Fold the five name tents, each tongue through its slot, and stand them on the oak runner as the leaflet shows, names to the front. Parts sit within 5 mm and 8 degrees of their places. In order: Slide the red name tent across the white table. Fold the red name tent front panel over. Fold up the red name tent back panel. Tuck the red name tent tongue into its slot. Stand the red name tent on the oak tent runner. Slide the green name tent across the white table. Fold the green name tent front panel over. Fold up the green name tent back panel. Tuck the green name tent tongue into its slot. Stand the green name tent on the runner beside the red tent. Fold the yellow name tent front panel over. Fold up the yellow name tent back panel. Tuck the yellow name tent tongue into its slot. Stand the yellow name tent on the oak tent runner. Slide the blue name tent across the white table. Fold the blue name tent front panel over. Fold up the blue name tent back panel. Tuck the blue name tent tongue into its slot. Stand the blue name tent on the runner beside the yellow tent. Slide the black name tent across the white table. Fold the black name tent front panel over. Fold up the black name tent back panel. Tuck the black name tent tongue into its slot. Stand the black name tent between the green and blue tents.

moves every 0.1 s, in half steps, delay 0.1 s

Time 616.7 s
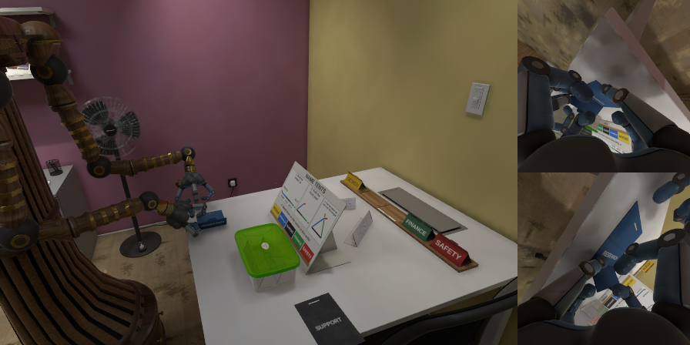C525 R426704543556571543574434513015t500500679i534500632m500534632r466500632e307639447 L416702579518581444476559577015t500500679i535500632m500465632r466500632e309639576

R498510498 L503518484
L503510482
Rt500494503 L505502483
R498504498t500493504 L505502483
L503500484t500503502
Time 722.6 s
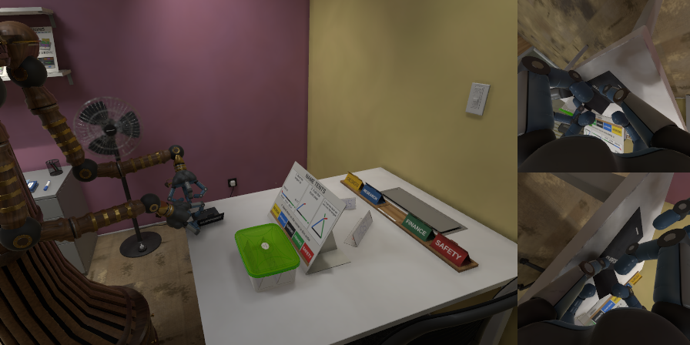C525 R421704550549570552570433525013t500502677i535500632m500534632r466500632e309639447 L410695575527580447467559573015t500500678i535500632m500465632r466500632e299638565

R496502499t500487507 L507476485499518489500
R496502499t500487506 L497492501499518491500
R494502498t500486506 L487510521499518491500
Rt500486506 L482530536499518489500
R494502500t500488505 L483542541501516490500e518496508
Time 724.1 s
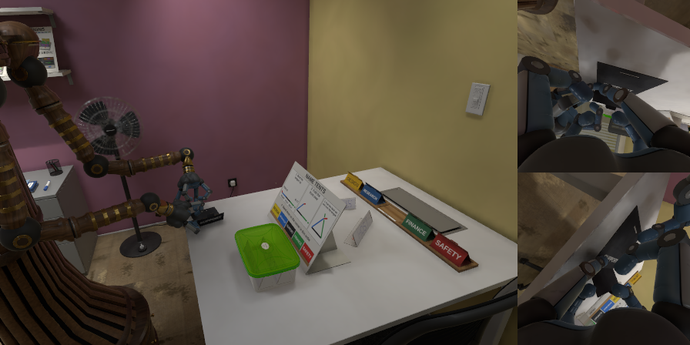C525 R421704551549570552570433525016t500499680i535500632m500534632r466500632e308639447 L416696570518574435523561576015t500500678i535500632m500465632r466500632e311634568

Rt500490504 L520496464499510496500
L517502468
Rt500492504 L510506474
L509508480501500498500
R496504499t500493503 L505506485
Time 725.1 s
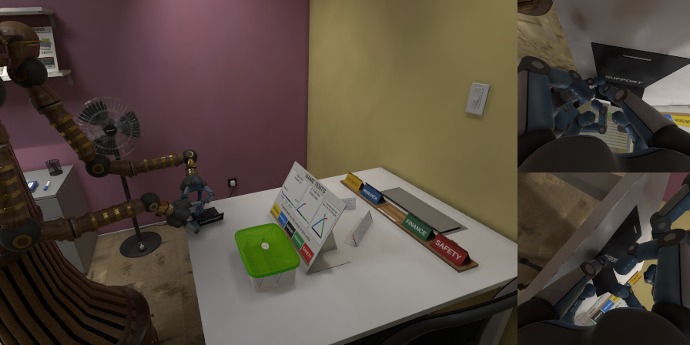C525 R421703550548570552570433525017t500498680i535500632m500534632r466500632e309639447 L418696565517573434530560574015t500500678i535500632m500465632r466500632e312634568

R498496499t500495502 L482508538499492504500
R501494498 L492502518498486508500
R503490499t500496502 L497498510497484510500
R504488499t500500501 L498498508497484510500
R504488499t500505498 L500500506497484510500
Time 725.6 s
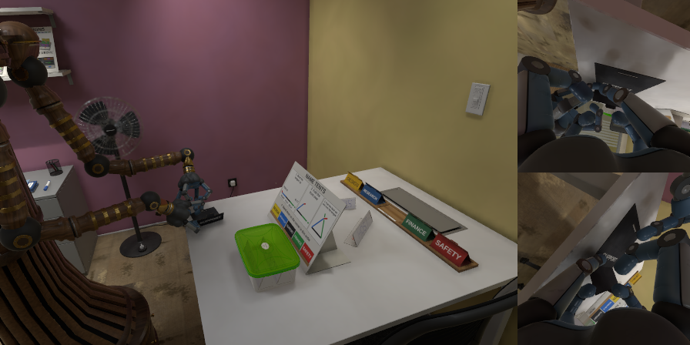C525 R422702550548571552570433525022t500492682i535500632m500534632r466500632e309639447 L415697573520573435518563576015t500500678i535500632m500465632r466500632e310634569

R504488499t500507497 L501500503498482508500
R504488499t500505497 L502498501498482508500
R501490496 L502498501497482510500
R486492485502498501500 L503498503497482510500
R471494472504494501500 L502500501498484508500
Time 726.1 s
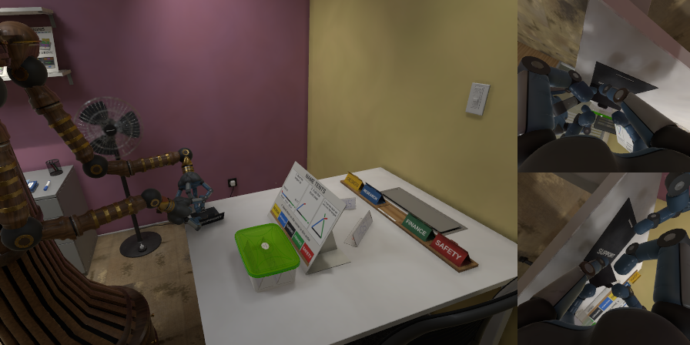C525 R423699550548571552570433525015t500500679i535500632m500534632r466500632e308639446 L416697574524573436499566575015t500500678i535500632m500465632r466500632e309635568

R466494468504494499500 L502498501498484508500
R469496467504494501500 L504498501498482508500
R484494465504494501500 L504498501498482508500
R501490465504494501500 L504500501497484510500
R507490464504494501500 L506500502497484510500
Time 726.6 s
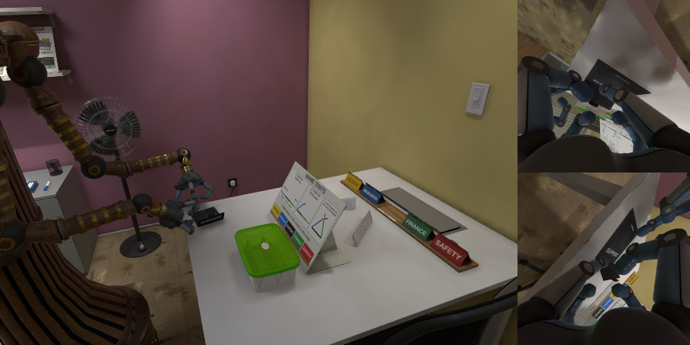C525 R416697541544569557569433527015t500500679i535500632m500534632r466500632e299638442 L417697575528574439481567572015t500500678i535500632m500465632r466500632e307635567

R513488466506494502500 L506498502498482508500
R522488469506494502500 L504496501498482508500
R531492474504494501500 L502498501498482508500
R536494478504494501500 L502500501498484508500
R538494480504494501500 L504500501498484508500
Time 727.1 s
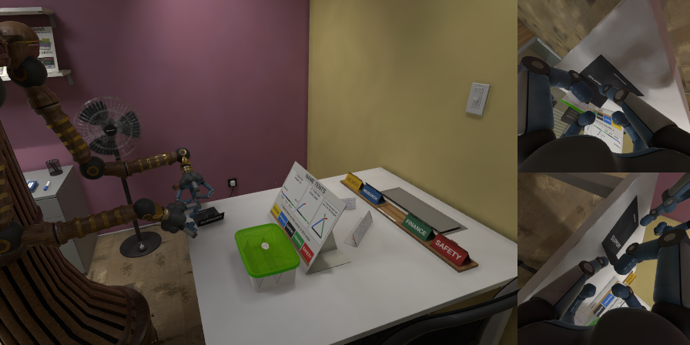C525 R422695533540567563568433528015t500500679i535500632m500534632r466500632e302638441 L419697576532575442464566565015t500500678i535500632m500465632r466500632e305636566

R540494492504494501500 L506498502497482510500
R546496502504494501500 L503498503497482510500
R548496507504494501500 L503498503498484508500
R544496508503494503500 L504498501498484508500
R526496504
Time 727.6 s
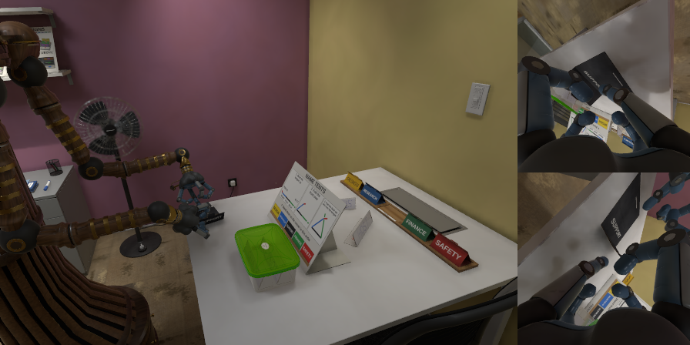C525 R434694533535565568568433530015t500500679i535500632m500534632r466500632e315640445 L421697576535576445448564556015t500500678i535500632m500465632r466500632e304636566

hold
hold
hold
hold
hold
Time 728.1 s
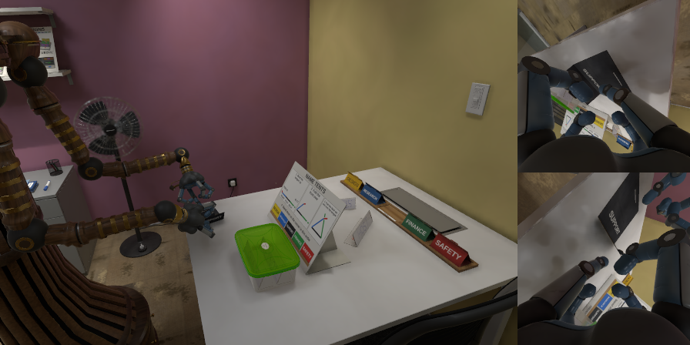C525 R436693533534565568568433530015t500500679i535500632m500534632r466500632e316640445 L421697576535576446446564555015t500500678i535500632m500465632r466500632e304636566

R516500509502498501500 L502498501499492504500
R532500519504494501500 L504498501498484508500
R539498523504494501500 L504500501497482510500
R536498520504494501500 L504500499498484508500
R519498512 L503498499499490504500
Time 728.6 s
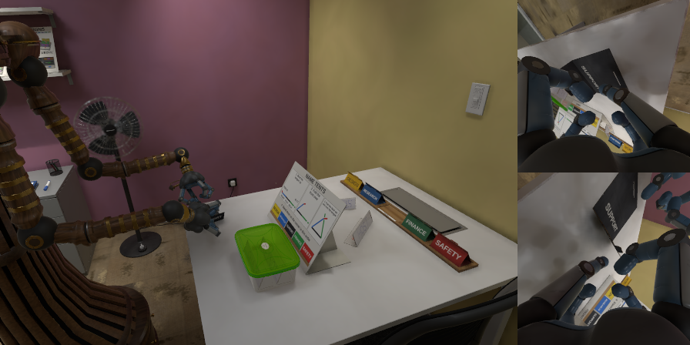C525 R443694537531563571567433531015t500500679i535500632m500534632r466500632e326640449 L422697577537578449437561547015t500500678i535500632m500465632r466500632e304636565

L498498499
R498496499
hold
hold
hold
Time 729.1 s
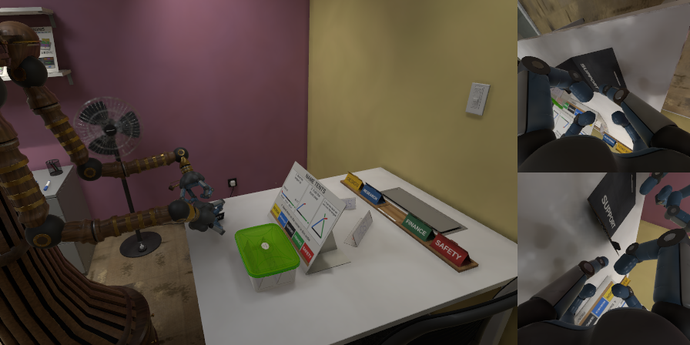C525 R445694538530563572567433531015t500500679i535500632m500534632r466500632e327640449 L422697577537578449435561545015t500500678i535500632m500465632r466500632e303637565

R498464499497504497500 L500462500503508497500
R496428501493508496500 L498426499508518496500
R496414501492510498500 L496412499510522495500
R491422503492510498500 L493418502508522494500e526494498
R470444516490512497500 L472440510508522494500
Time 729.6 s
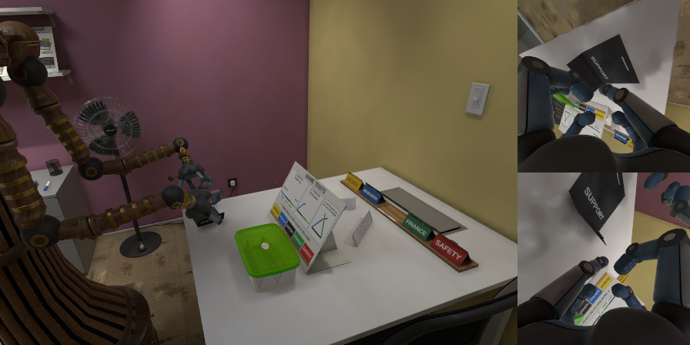C525 R444677538536566566568433530015t500500679i535500632m500534632r466500632e324640449 L422680577534579449445560558015t500500678i535500632m500465632r466500632e306636565

R447472527490512497500 L447464515508524494500
R433496533493512496500 L431492520506524494500
R426514535493510496500 L433516521504520493500
R431526533492508498500 L453540515503512497500
R443534528494508498500 L479554506
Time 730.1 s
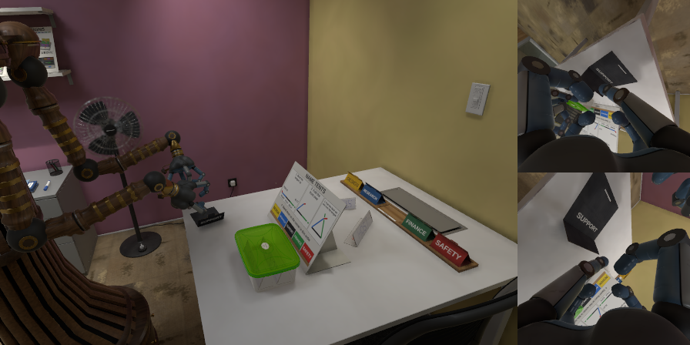C525 R428677547545570556569433528015t500500679i535500632m500534632r466500632e313640445 L407681582529581449460559570015t500500678i535500632m500465632r466500632e298638565

R463548518496506499500 L493560502500502500500
R483556507 L497562501
R494560500 L498560499
R496560499 L497554497
R499558497 L497532497
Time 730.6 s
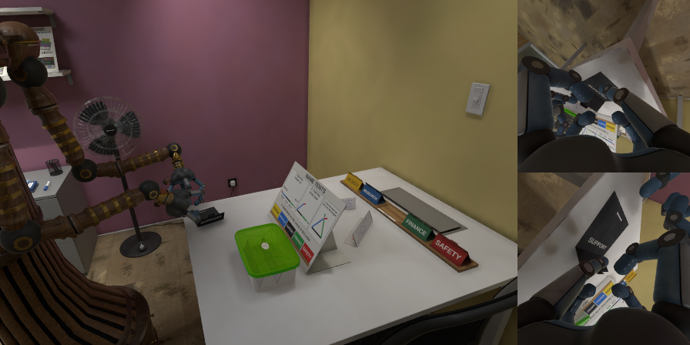C525 R423693549546571553569434528015t500500679i535500632m500534632r466500632e311640444 L406698583529581448461559570015t500500678i535500632m500465632r466500632e297638565

R499554497 L498510499
R499532497
R499510497
hold
hold
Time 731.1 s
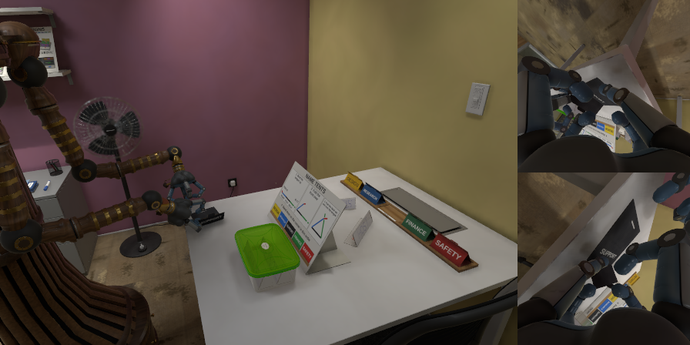C525 R423700549546571553569434528015t500500679i535500632m500534632r466500632e311640444 L406699583529581449460559570015t500500678i535500632m500465632r466500632e296638565

R498502499 L499504497
R496508499 L499510497502502501500
R496518499 L500514494
R498526499 L504516489
R501518498 L507518485
R499508497 L507516485
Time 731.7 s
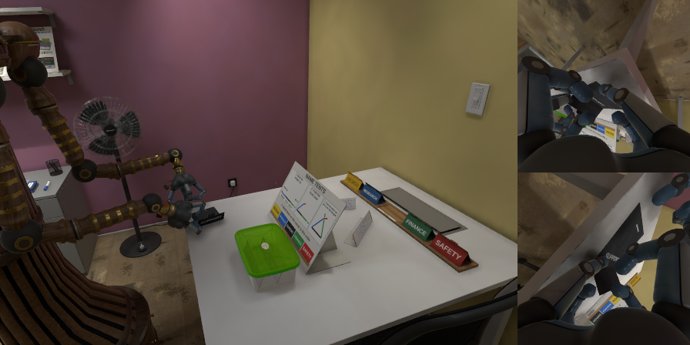C525 R423705549546571553569433528012t500503677i535500632m500534632r466500632e312640444 L407703581528581449461558571015t500500678i535500632m500465632r466500632e297638565

L507510485
L507504483t500500501
Rt500495503 L507500483t500501501
Rt500494504 L506500487t500504502
Rt500493504 L506500489t500504502
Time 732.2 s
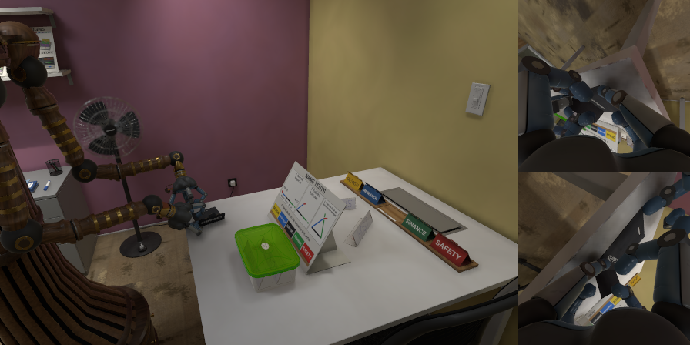C525 R423705549547570553569433528010t500504676i535500632m500534632r466500632e312640444 L409705577528581449461558571012t500497677i535500632m500465632r466500632e297638565

Rt500491505 L505500491t500505503
Rt500491505 L502492494
R498504499t500490506 L499486496t500505503
Rt500489505 L499484496
Rt500490505 L501484498t500500499
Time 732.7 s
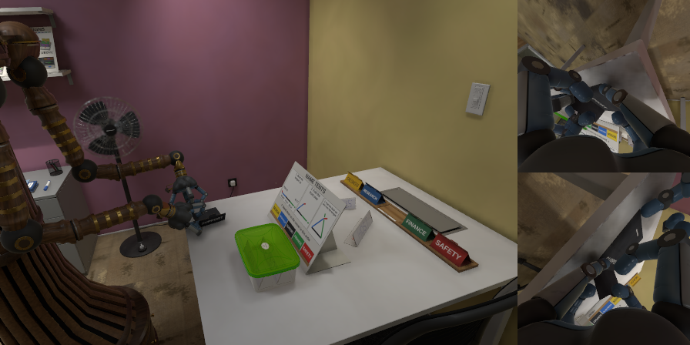C525 R423705549547570554569433527011t500504677i535500632m500534632r466500632e312640444 L409703576528581449461558571017t500502680i535500632m500465632r466500632e297638565

Rt500489506 L501482496t500498499
Rt500488506 L502478494t500498499
Rt500488506 L502476492
L502474492
Rt500487507 L505472491499508496500
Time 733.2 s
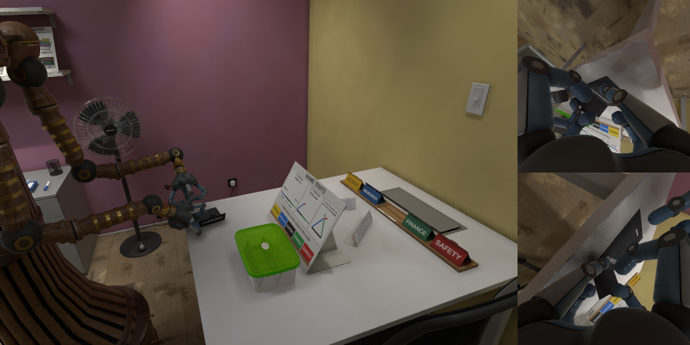C525 R423705549547570554569433527011t500503677i535500632m500534632r466500632e312640444 L410698575528581449461558571015t500500679i535500632m500465632r466500632e297638564

R498504499t500486507 L506472487499514491500
L509472484499516489500
R496502499t500486506 L509476486501518490500
Rt500488505 L499492502501518490500
R496502499t500486506 L487508521499518491500
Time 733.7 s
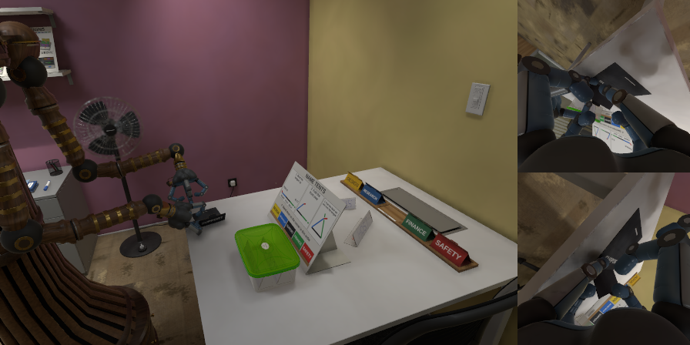C525 R423704549547570554569433527014t500500678i535500632m500534632r466500632e312640444 L412691572527579445476561576015t500500679i535500632m500465632r466500632e299638565

Rt500487506 L480528536499518491500
L482544538501516490500
R494504498 L494550519501516490500
L507546498501518492500
L520524483501518492500
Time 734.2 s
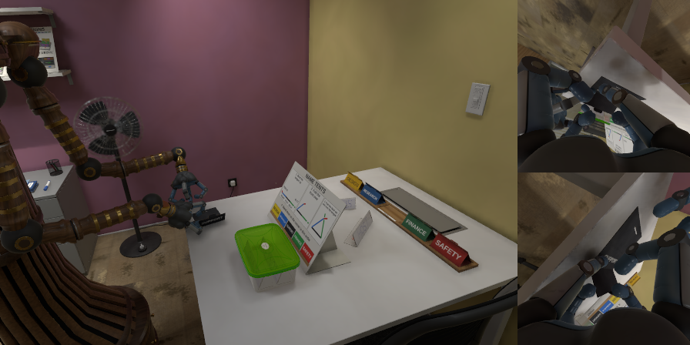C525 R423703549547570554569433527016t500498679i535500632m500534632r466500632e311640444 L409701579525576440495563578015t500500679i535500632m500465632r466500632e304636567

L526500477503516490500
Rt500490505 L522478476503516490500
L517466474501516490500
Rt500491505 L518464470501516490500
L520472464501516490500
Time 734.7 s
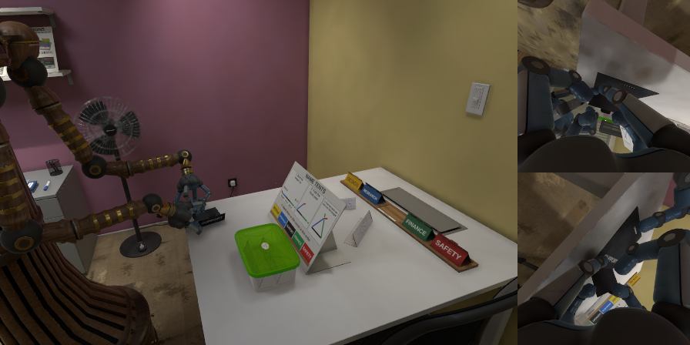C525 R423703549547570554569433527016t500498680i535500632m500534632r466500632e311640444 L415698572522575437514562578015t500500679i535500632m500465632r466500632e309635567

Rt500491504 L520482462501518492500
Rt500488505 L518490464501516492500
Rt500489505 L517498466500510494500
R496504499t500491504 L516502469
L514504475
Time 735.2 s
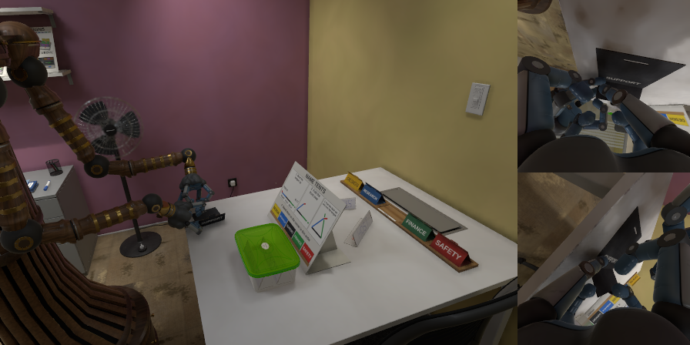C525 R423703549547570554569433527016t500499680i535500632m500534632r466500632e311640444 L420695562518574435528560575015t500500679i535500632m500465632r466500632e313634566

L510508480
Rt500492504 L507508485
R496502499
L489492513
R496502499t500493504 L476486534
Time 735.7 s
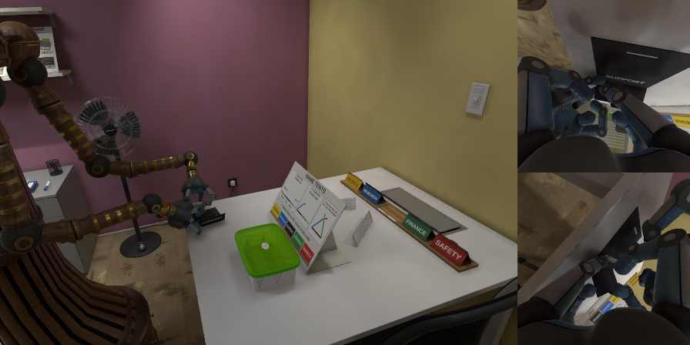C525 R423703549547570554569433527016t500498680i535500632m500534632r466500632e311640444 L423697559518574435528560575015t500500679i535500632m500465632r466500632e313634566

R496500499t500494503 L469496551
R496500499t500493503 L469508551500498500500
R500498500t500494503 L480508536497492503500
R503492499 L492502518496486507500
R503490499 L496500511497484510500
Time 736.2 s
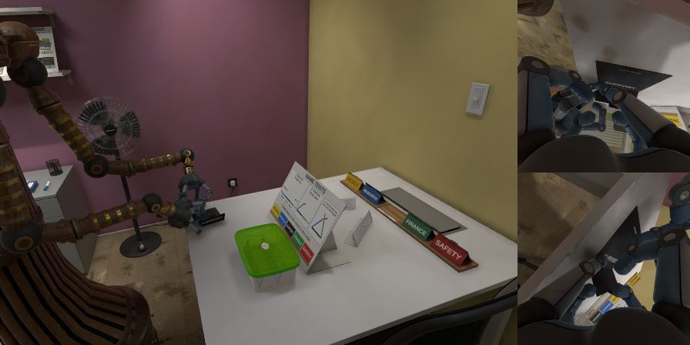C525 R423703549547570553569433528018t500496681i535500632m500534632r466500632e312640444 L417697570520573435523561575015t500500679i535500632m500465632r466500632e310635568

R504490499t500498501 L497500510499484510500
R504488499 L498500506497482510500
R504488501t500502499 L501498503498482508500
R504488501t500504498 L501498503498484508500
R501488496t500505497 L504498501497484510500
